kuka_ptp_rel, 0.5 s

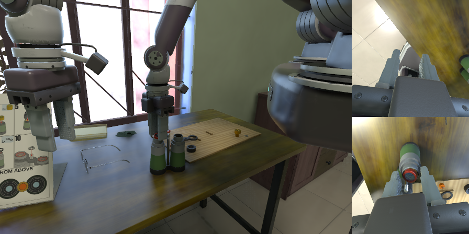R joints -27 53 12 91 0 24 -42, 441 7 132, -1 -1 -100, 93 -36 0, 36. L joints 14 31 26 88 0 35 0, 466 293 225, 0 0 -100, 25 -97 0, 36. Torso joints 785. Base. Camera 133 481 382, 44 -84 -33, -88 -47 3

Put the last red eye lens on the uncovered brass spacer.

R: PTP_REL {A1 4.94, A2 -3.28, A3 -0.39, A4 1.73, A5 0.01, A6 1.94, A7 -4.96}
L: PTP_REL {A1 -0.05, A2 0.05, A3 -0.03, A4 -0.06, A5 -0.03, A6 0.05, A7 0.08}
